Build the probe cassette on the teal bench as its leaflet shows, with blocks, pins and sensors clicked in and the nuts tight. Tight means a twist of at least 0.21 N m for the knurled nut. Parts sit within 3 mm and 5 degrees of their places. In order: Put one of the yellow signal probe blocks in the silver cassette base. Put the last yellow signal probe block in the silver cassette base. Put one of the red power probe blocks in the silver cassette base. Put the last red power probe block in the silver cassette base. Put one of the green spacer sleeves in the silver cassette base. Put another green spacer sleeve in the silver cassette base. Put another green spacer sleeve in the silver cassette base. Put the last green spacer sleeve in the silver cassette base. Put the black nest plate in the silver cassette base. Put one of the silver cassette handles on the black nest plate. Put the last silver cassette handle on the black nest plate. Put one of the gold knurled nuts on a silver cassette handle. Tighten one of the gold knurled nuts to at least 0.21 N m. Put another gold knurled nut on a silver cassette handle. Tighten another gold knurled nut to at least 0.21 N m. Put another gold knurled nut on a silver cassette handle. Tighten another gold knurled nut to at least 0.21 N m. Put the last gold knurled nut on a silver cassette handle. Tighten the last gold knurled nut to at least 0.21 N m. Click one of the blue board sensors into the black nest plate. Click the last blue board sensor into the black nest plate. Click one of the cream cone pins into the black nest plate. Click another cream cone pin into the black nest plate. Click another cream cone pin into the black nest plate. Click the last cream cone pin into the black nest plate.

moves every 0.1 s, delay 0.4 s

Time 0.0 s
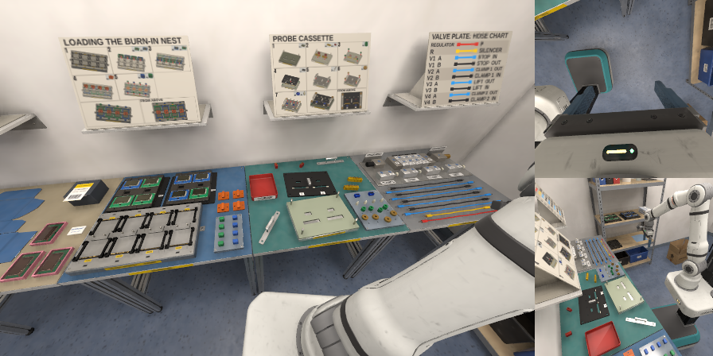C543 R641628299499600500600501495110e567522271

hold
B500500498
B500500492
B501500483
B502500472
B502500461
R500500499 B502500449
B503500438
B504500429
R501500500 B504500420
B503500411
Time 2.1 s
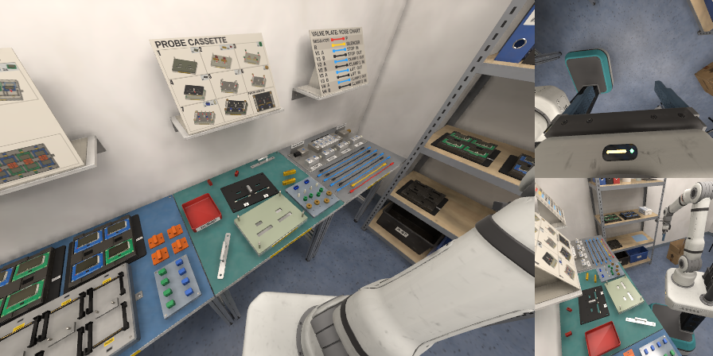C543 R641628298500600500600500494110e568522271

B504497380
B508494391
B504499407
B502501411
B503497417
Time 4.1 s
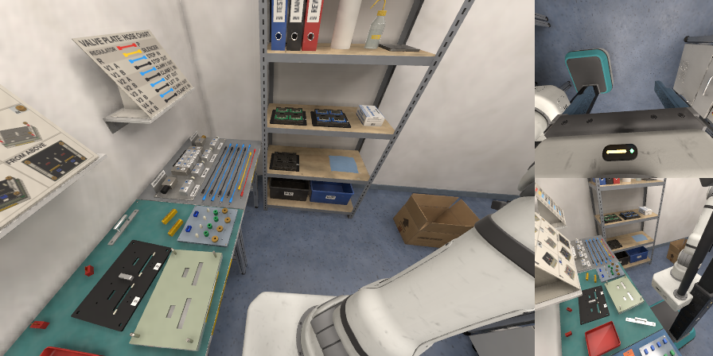C543 R641628299499600500600501495110e567522271

B513498580
R499500501 B514498589
B515498599
B517499608
R500500501500499500500 B518499618
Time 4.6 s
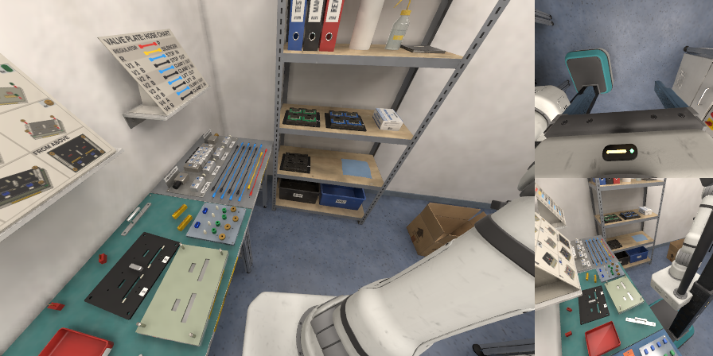C543 R641628299499600500600501495110e567522272

B519500625
B519500630
R500500499 B520502634
B521502636
R499500501 B520502637
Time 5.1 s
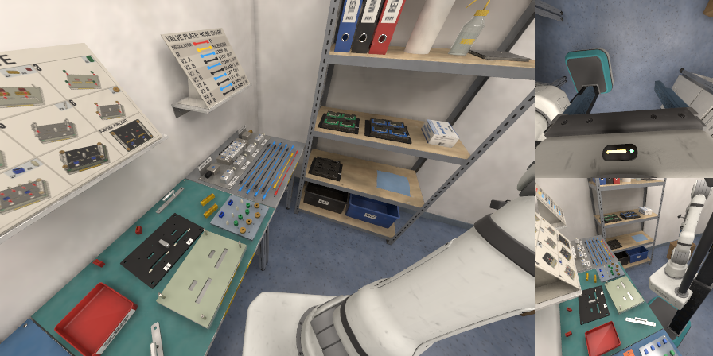C543 R641628300499600500600501496110e567522272

B520504638
B522507634
B521504628
B519504624
B521509614
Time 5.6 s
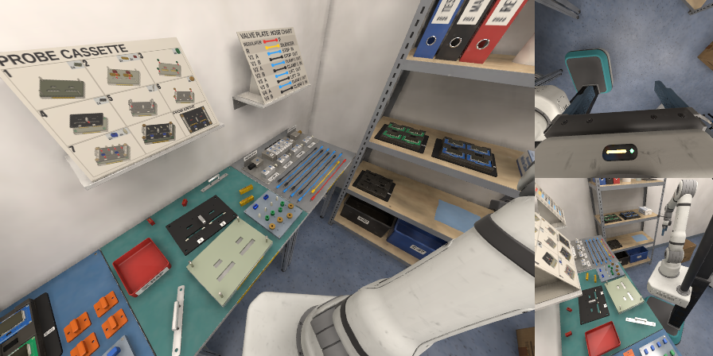C543 R641629300499600500600501496110e567522272

B519506603
R501500498 B515503595
B517509581
R495498505 B516509569
B512505558
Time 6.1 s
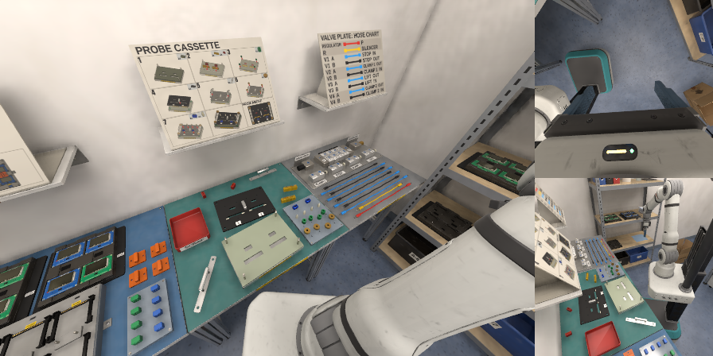C543 R641628300499600500600501496110e568522271

R506502493 B511508550
B509509540
B506507534
R504501496500501500500 B504508528
R500500500500501500500 B503509519
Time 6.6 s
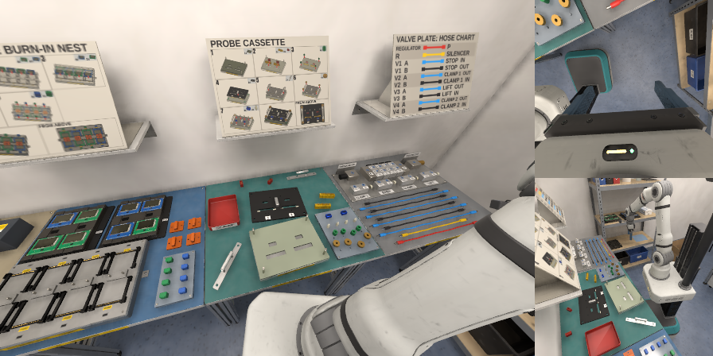C543 R640629300499600500600501496110e566522272

B500509511
R502500497
hold
hold
hold
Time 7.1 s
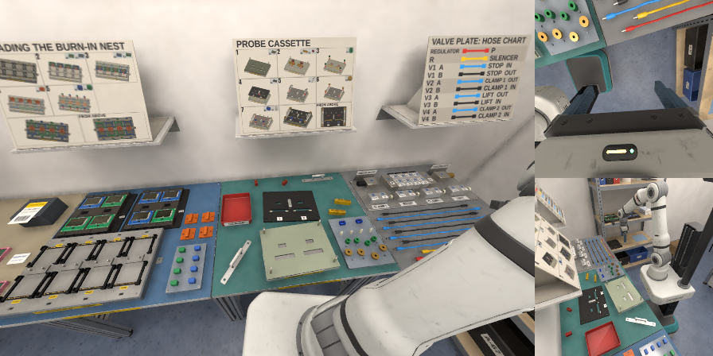C543 R641629299500600500600500495110e567522272

hold
hold
hold
B500500500
hold
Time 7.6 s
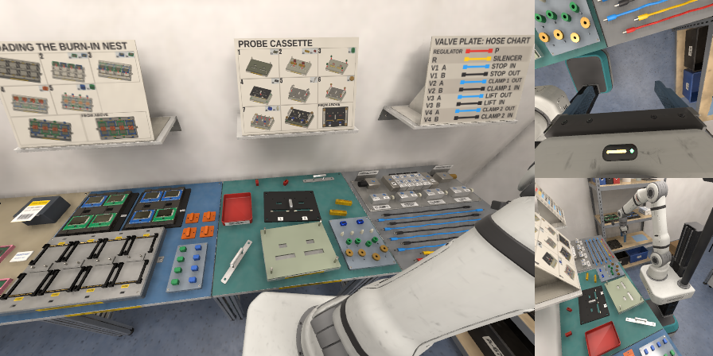C543 R641628299499600500600501495110e567522271

hold
R500499499e497504499
Re496507498
Re495509498
R500499501e494510498
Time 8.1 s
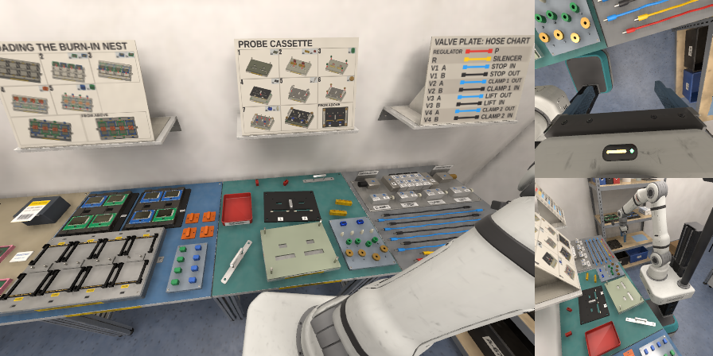C543 R641628299499600500600501495110e567522272

Re494513498
Re493514497
R500499500e493515497
Re492517497
Re492519497
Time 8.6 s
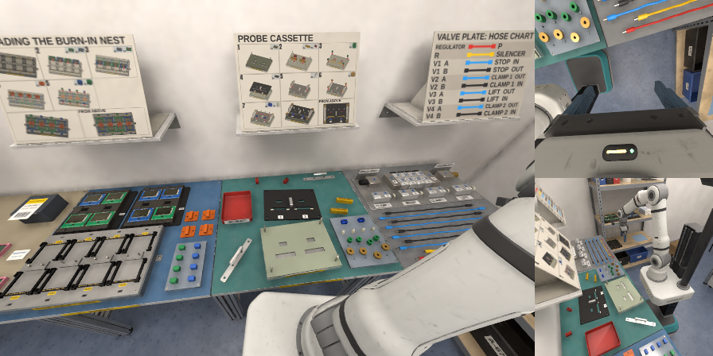C543 R641624299499600500600501495110e565521271

Re492520497
Re493520497
Re494520498
Re494520498
Re494520498
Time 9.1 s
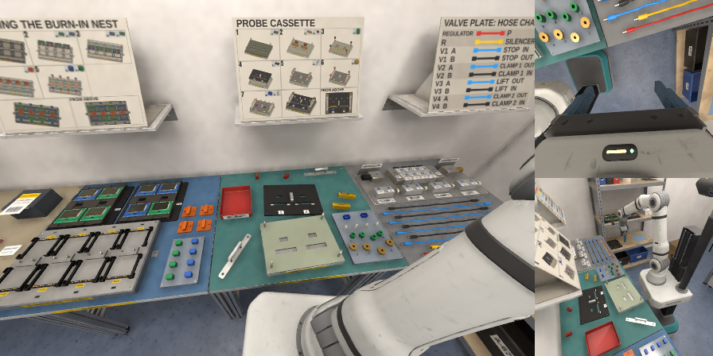C543 R641616299499600500600501495110e561521269

Re495520498
Re496520498
Re496520499
Re496520499
Re497520499
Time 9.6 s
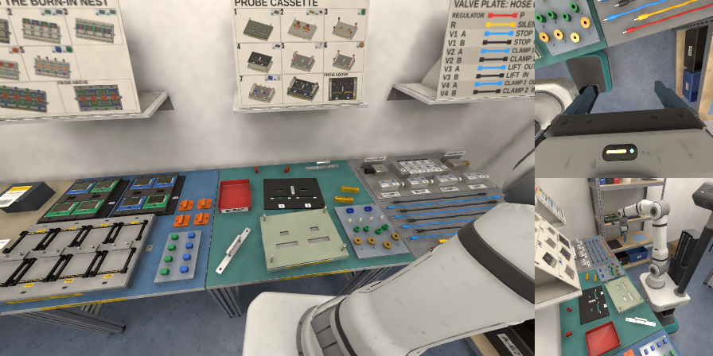C543 R641604299500600500600500495110e558520268

Re497520499
Re498518499
Re499515499
Re499512500
R500501500e499509500
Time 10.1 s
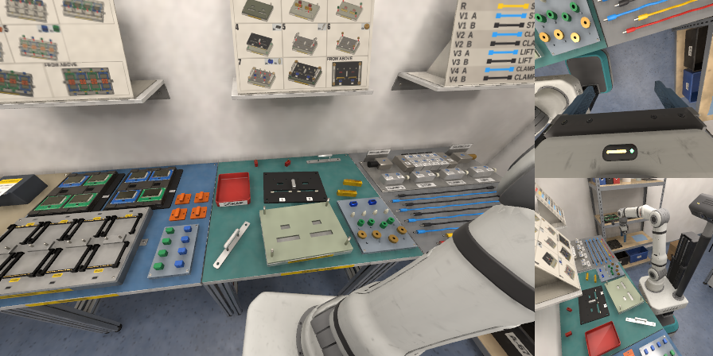C543 R641593299499600500600501495110e556520267

Re500507500
hold
hold
hold
hold
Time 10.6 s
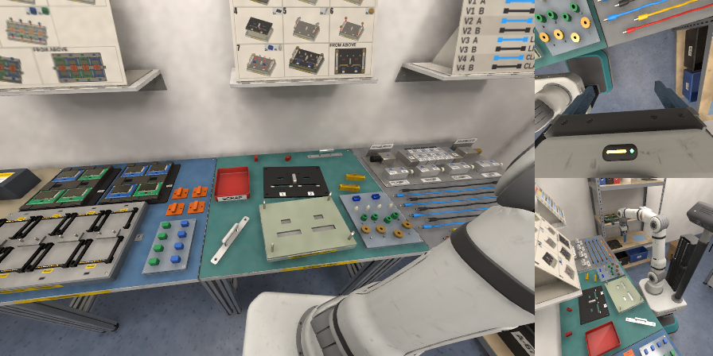C543 R641585299499600500600501495110e555519267

R496503505500500500480
R492507511
R486511521
R481514528
R475518535
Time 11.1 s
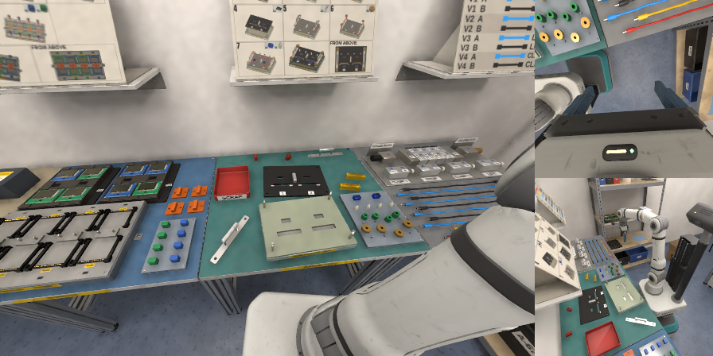C543 R641584299499600500600501495110e555519267

R473520539501501500500
R472521542
R471522542
R471522542500501500500
R471522542
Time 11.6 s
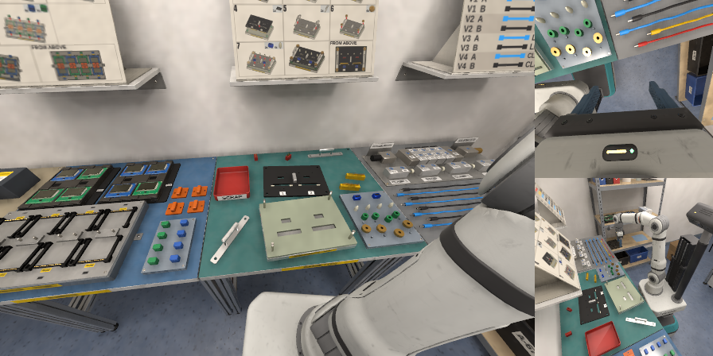C543 R631591313500600499600500495090e552518268

R471521542
R471522542501501501500
R472522542
R472522542
R471521542
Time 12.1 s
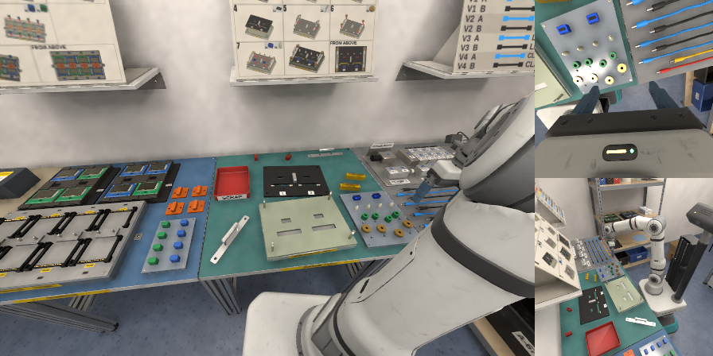C543 R616602334500600499600500493090e552519272

R471521542501501500500
R472521541
R473521540
R475519536
R479517532
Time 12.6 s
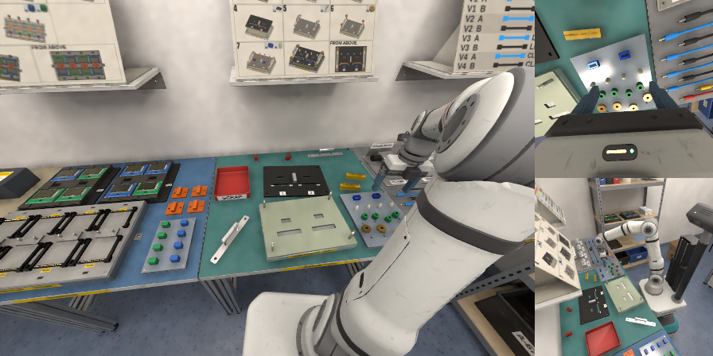C543 R600614356500600499600500492090e554521283

R483513525
R486511520
R490507513
R495504509500501500500
R498502504
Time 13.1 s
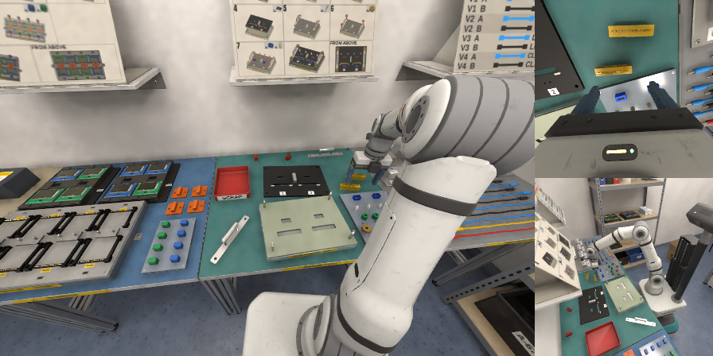C543 R587624375500600500600500491090e555525297

R499501501
hold
hold
R501506499
R501512497500499501500
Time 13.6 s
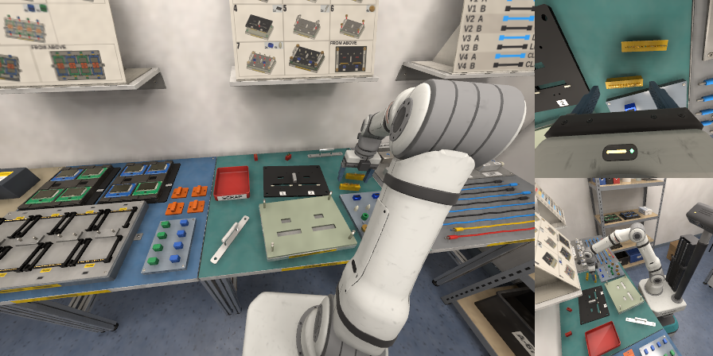C543 R584627380500600499600500491090e555527302

R500517498
R500517499
R500514500
R500510500
R500505500
hold
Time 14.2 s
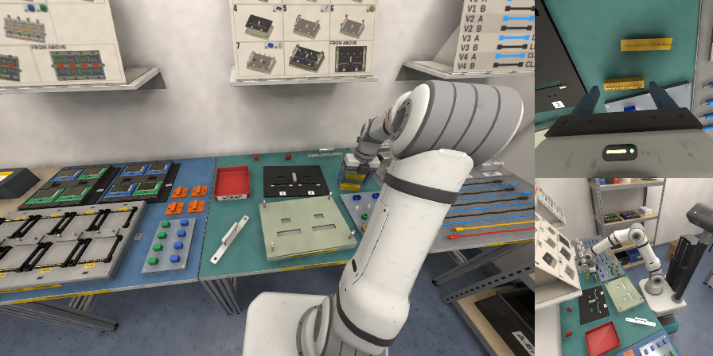C543 R584630379499600499600501491090e556528303

hold
R500499500500500500460
R500500500500500500460
R500500500500500500460
R500500500500500500460
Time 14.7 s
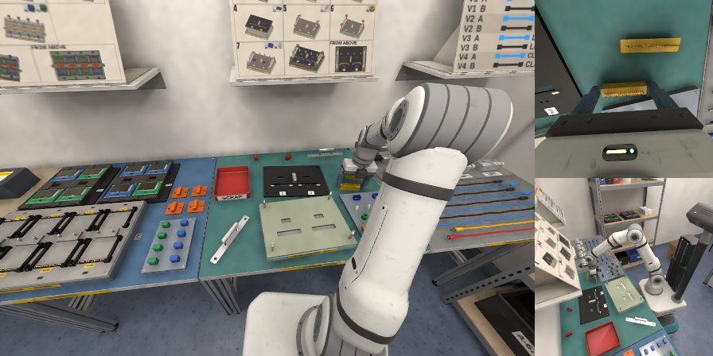C543 R584635379499600500600501492090e556529305

R500500500500500500490
R500500500500500500490
R500499500500500500490
hold
hold
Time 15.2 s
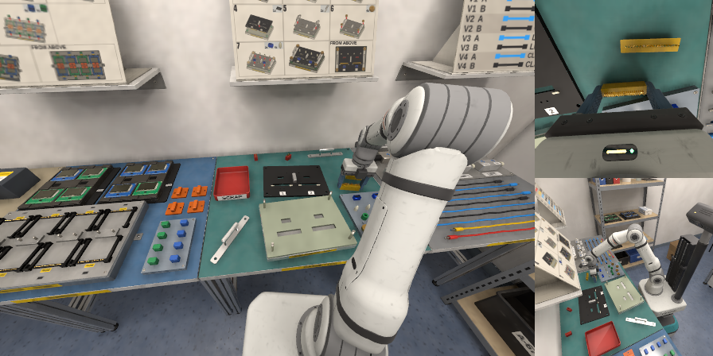C543 R584635379499600499600501492077e556529305

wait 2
R500494500
R500486499
R498475497
R496466494500499500500
R490460487500497500500
R483460478500495500500
R476468469500494500500
R471480462500494500500
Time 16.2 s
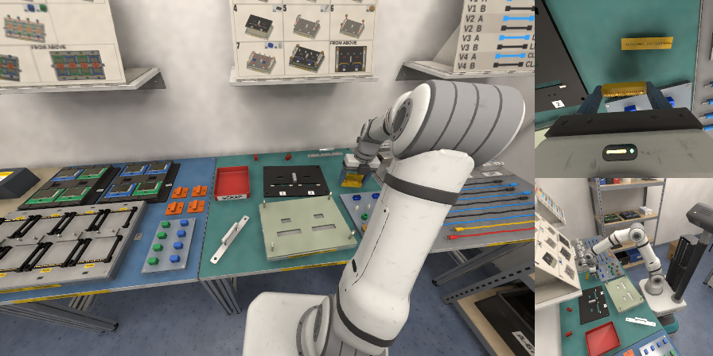C543 R583630379499600500600501492077e555528303

R468492458499494501500
R466500457499494501500
R466504457500494500500
R466504457500494500500
R467505457499494501500
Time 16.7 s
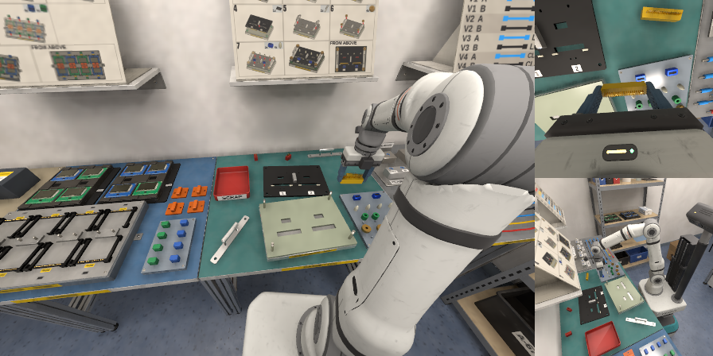C543 R574613366500600500600500500077e547520284

R469508459499495501500
R472512464500496501500
R477515470500496500500
R484518480
R489518487
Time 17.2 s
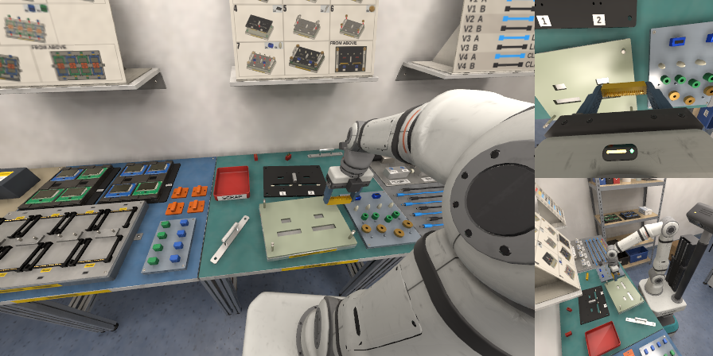C543 R555615341499600500599501512077e539517261

R494515493
R498510497
R500505500
hold
hold
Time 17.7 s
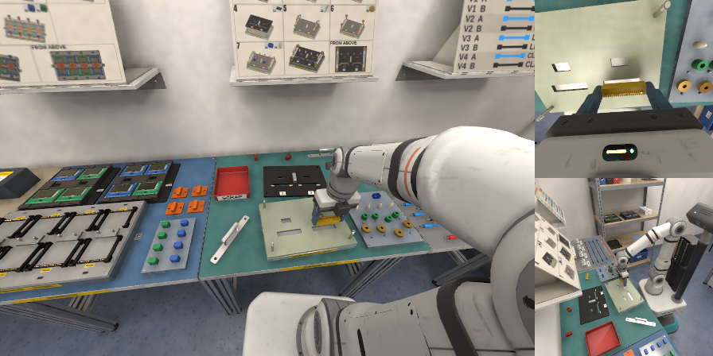C543 R546623328500600500599500516077e538518249

hold
R500501499
R499503499
R498504498
R498505499
R499505500
R500505500
